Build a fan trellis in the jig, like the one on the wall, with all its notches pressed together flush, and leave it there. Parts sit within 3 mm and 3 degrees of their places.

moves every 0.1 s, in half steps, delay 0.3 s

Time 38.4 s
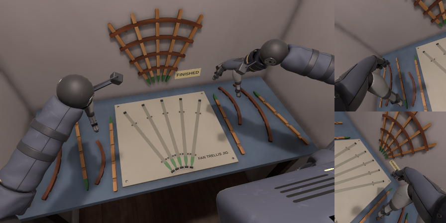C549 R561632397500600500442500581096t515488623i521606624m504606625r487607622l472604602e647590341 L444627354500600500558500419096t515512623i521394624m504394625r487393622l472396602e424612269

hold
B500500505
B500500516
B500500524
R496500499 L495500497 B500500521
R498500498 L498500498 B501500506
B507500486
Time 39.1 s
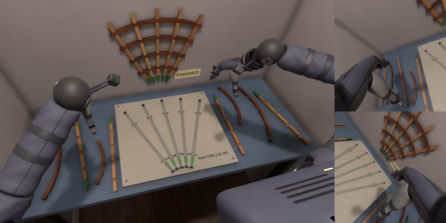C549 R555633398500600500438500579096t515488623i521606624m504606625r487607622l472604602e643590345 L440627350500600500562500421096t515512623i521394624m504394625r487393622l472396602e423612264

B516500467
R505502507 L503502508 B523499451
L500504510 B528498441
R500502502 B529498439
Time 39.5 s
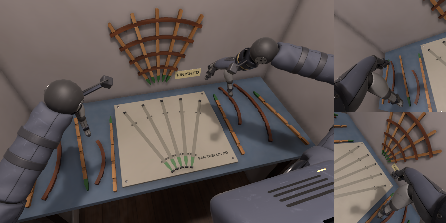C549 R557632399500600500441500580096t515488623i521606624m504606625r487607622l472604602e644589344 L441626355500600500559500420096t515512623i521394624m504394625r487393622l472396602e421612270

B528499445
B523499455
B515499468
L497500494 B507500485
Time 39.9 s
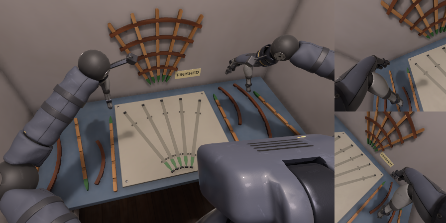C549 R576633406500600500454500589096t515488623i521606624m504606625r487607622l472604602e652590338 L454627382500600500546500411096t515512623i521394624m504394625r487393622l472396602e421612296

R497496496 L497498492
hold
hold
hold
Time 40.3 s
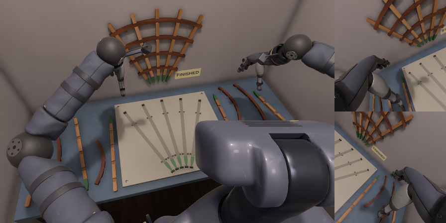C549 R585633408500600500462500592096t515488623i521606624m504606625r487607622l472604602e656590333 L461627393500600500538500408096t515512623i521394624m504394625r487393622l472396602e422612315

hold
hold
hold
hold
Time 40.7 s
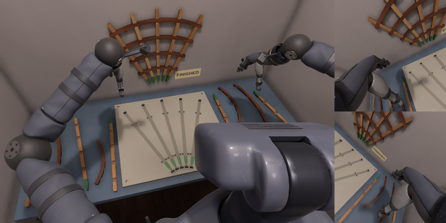C549 R585633408500600500461500592096t515488623i521606624m504606625r487607622l472604602e656590333 L461627393500600500539500408096t515512623i521394624m504394625r487393622l472396602e422612314

Lr500501500
Li501500500m501500500r500518501l500505503
Li502500500r501548490l503533506
Li502500500m502500500r502561461l507560489
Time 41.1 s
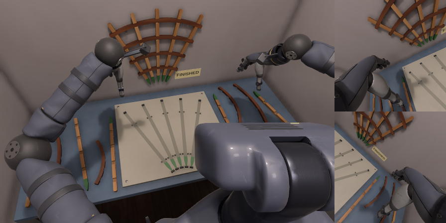C549 R585632408500600500461500592096t515488623i521606624m504606625r487607622l472604602e656590333 L461627393500600500539500408096t515512623i521394624m504394625r487393622l472396602e422612314

Lr502541450l507555459
Lr501515460l502526455
Ll501504474
Ll500499491
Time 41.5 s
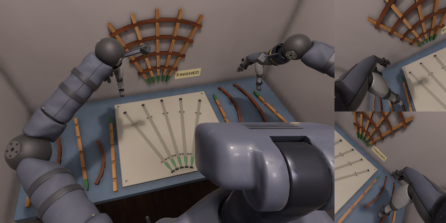C549 R585632408500600500461500592096t515488623i521606624m504606625r487607622l472604602e656590333 L461627393500600500539500408096t515512623i523395624m506394625r489458585l478458589e422612314

Lr501500498l501500496
Rr500499500
Ri501500500m501500500r500482501l500495503 Lr500500499
Ri502500500r501452490l503467506
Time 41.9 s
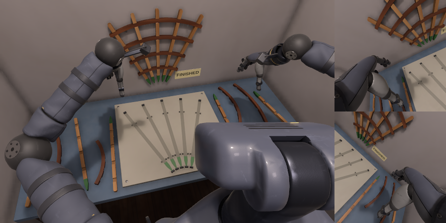C549 R585632408500600500461500592096t515488623i521606624m504606625r487607622l472604602e656590333 L461627393500600500539500408096t515512623i523394624m506394625r490460567l479461561e422612314

Ri502500500m502500500r502439461l507440489
Rr502459450l507445459
Rr501485464l502474455
Rr501498482l501496472
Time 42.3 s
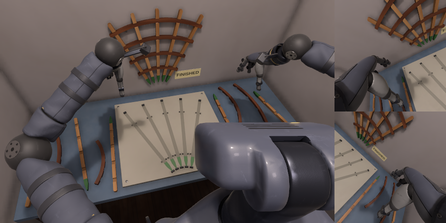C549 R585632408500600500461500592096t515488623i523605624m505606625r488568617l474580609e656590333 L461627393500600500539500408096t515512623i523394624m506394625r490460566l479461560e422612314

Rl500501491
Rt500503501i500494501m500497500r500500495l501500496 Lt500497501i500506501m500503500
R500502498t500511501i500485501m500488500 L500502498500498500500t500489501i500515501m500512500
R501506496t500512501i500486501m500488500 L500504498500496500500t500488501i501514500m500512500
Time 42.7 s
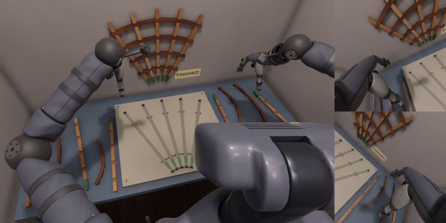C549 R585632408500600500461500592096t515488623i523606624m506606625r490540568l479539561e656590333 L461627393500600500539500408096t515512623i523394624m506394625r490460566l479461560e422612314

R506516489500498500500t500512500i501489500m500488500 L497510494500488500500t500488500i501511500m500512500
R509526482t500511500i501489500m500488500 L496518490500478500500t500489500i500512500m500512500
R511538480500494500500t500513500i500490500m500488500e521556490 L496526487500470500500t500487500i500513500m500512500
R510546476500488500500t500513500i500489500m500488500e517540483 L493532485500464500500t500487500i500512500m500512500e502500498
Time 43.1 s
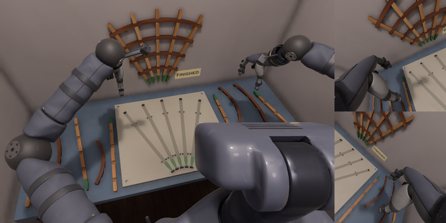C549 R585634407500600500461500592078t515499624i523590626m506595625r490540566l479539559e656590333 L461627392500600500541500409078t515501624i524410625m506406625r490460566l479461560e422613314

R508552476500484500500t500511500i500488500m500488500e513506471 L491536483500462500500t500489500i500512500m500512500e497486496
R506552479500480500500t500510500i500488500m500488500 L491536481500462500500t500490500i500512500m500512500e500476498
R503552481500476500500t500509500i500494500m500489500 L491538481500462500500t500491500i500505500m500512500e499470496
R502552486500472500500t500508500i500496500m500495500 L491538481500462500500t500490500i500504500m500505500e502470498
